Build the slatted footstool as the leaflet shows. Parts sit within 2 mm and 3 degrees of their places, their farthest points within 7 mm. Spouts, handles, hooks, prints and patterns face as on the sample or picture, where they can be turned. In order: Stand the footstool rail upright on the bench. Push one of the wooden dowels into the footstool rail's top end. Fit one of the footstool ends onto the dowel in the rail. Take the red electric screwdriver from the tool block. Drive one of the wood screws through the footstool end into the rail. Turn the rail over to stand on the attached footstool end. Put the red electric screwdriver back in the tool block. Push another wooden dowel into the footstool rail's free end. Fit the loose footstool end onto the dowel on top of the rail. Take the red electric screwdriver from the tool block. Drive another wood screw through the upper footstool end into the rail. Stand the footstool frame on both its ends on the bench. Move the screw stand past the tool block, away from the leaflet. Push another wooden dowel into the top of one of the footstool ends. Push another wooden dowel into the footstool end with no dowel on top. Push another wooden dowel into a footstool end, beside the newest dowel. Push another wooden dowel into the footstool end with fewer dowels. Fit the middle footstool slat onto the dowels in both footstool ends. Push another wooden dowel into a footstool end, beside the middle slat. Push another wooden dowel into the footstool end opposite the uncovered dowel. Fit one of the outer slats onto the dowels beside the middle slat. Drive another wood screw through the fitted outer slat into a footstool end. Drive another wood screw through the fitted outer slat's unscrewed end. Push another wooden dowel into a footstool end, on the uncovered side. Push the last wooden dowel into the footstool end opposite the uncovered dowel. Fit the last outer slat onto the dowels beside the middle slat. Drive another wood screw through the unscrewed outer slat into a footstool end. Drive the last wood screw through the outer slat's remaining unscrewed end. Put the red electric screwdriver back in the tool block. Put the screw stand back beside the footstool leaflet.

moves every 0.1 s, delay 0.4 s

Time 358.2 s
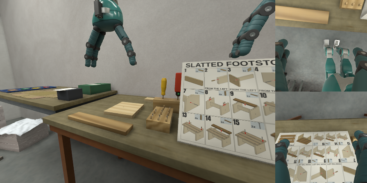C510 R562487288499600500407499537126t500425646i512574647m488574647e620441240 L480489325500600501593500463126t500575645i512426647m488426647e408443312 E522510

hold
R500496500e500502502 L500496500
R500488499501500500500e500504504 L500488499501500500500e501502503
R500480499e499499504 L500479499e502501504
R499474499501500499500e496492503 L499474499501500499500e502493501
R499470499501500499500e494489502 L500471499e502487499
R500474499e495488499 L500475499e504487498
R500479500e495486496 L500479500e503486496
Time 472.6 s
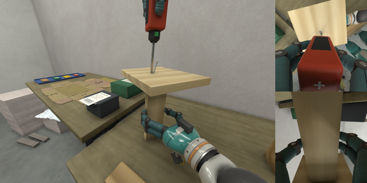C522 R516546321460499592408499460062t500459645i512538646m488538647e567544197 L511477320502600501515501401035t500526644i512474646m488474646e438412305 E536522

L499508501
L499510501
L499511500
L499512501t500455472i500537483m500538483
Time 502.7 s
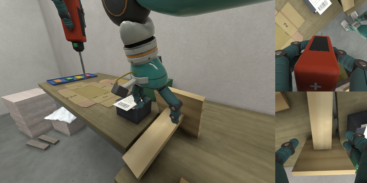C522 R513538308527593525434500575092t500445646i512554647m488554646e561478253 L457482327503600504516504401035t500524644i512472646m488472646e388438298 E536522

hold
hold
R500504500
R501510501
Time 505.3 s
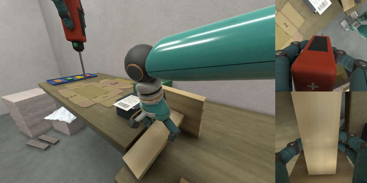C522 R518559313526593525434499575065t500456646i512539647m488539647e560489251 L457482327503600504516504401034t500523643i512471647m488471647e388438297 E536522

hold
R502497498
R505493496
R509487494
R512481492500501500500
R516475491503504503500e526486494
R518471492507508505500e532486489
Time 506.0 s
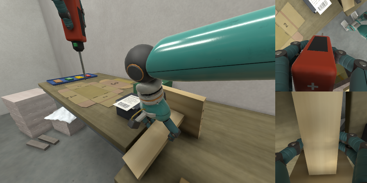C522 R518559313526593525434499575062t500459645i512539647m488538646e560489251 L457482327503600504516504401034t500523643i512471647m488471647e388438297 E536522

R519472493510510507500e532490486
R517475495511511508500
R515479496511511508500i500455484m500461486
R514480498511511508500
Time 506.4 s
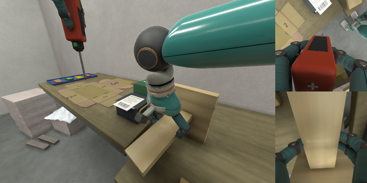C522 R524551310525593526436496576062t500459645i512539646m488539647e569485249 L457482327503600504516504401034t500523643i512471647m488471647e388438297 E536522

R514479498512511508500
R514479498512511508500
R514479497512511508500
R514479497512511508500
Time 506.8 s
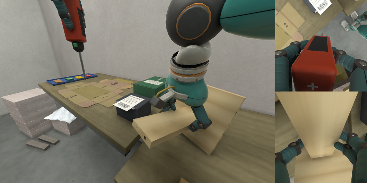C522 R530542308520592535448480583060t500460645i512540647m488535647e581483243 L457482327503600504516504401034t500523643i512471647m488471647e388438297 E536522

R514480498512511508500
R515479499512511508500t500541483i500453485m500485494
R514482497512510508500t500531489i500454488m500505504
R514484497512510508500t500524493i500458491m500512508
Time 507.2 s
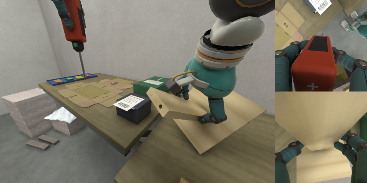C522 R537532307515586549469458585060t500460645i512540647m488534647e591483236 L457482327503600504516504401034t500523643i512471647m488471647e388438297 E536522

R514487497511510509500t500518496i500463493m500515507e514506482
R514490498511509510500t500512498i500469495m500514505e514508480
R514493497511509510500t500506500i500475497m500513504e512512478
R515494497511509511500t500506500i500478497m500511503e511515477
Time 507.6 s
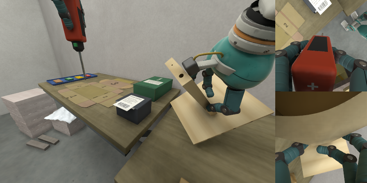C522 R543525307513580559487443581038t500468644i512547647m488498634e598485228 L457482327503600504516504401034t500523643i512471647m488471647e388438297 E536522

R514497497511508512500t500517497i500474495m500502501e510516475
R514502497510507512500t500525493i500478495m500493498
R514503498509507513500t500496501i500508502m500513502
R514503498508506514500
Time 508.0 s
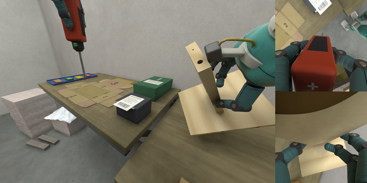C522 R550519306510571570511429570051t500461645i512543647m488516643e603489220 L457482327503600504516504401034t500523643i512471647m488471647e388438297 E536522

R508501499505504509500m500515503
R503500499
hold
R500500500500500500500t500502500i500498500m500498500
